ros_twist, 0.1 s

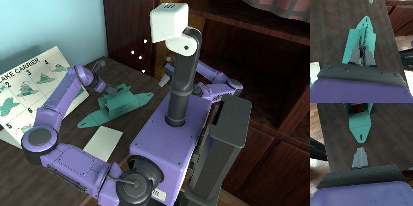R 282 -446 829, 31 70 -64, 91 -41 0, 0. L 429 -171 909, -28 -65 -70, -91 41 -1, 16. Base. Camera -66 467 1525, 29 -70 -66, -90 -44 7

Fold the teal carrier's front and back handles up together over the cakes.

right_twist: {linear: {x: 0.000, y: 0.000, z: 0.000}, angular: {x: 0.00, y: 0.00, z: 0.00}}
right_gripper: {position: 0.000}
left_twist: {linear: {x: 0.000, y: 0.000, z: 0.000}, angular: {x: 0.00, y: 0.00, z: 0.00}}
left_gripper: {position: 0.015}
cmd_vel: {linear: {x: 0.000, y: 0.000}, angular: {z: 0.00}}
